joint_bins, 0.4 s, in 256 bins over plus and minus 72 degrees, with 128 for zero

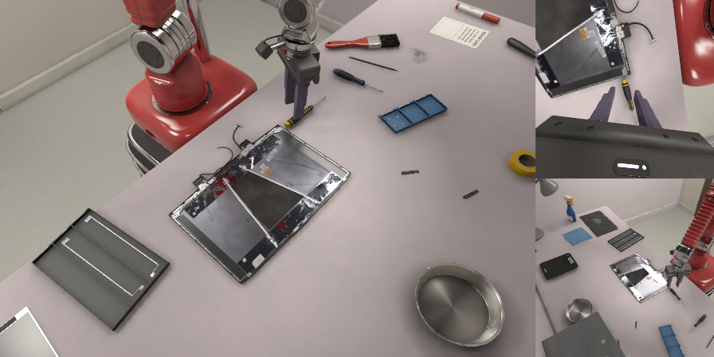R joints -18 0 130 -1 53 -45, 359 106 67, -5 -3 -100, -89 45 3, 44. Camera 798 -412 720, -43 39 -82, 74 67 -6

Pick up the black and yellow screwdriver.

128 126 134 129 120 92 88
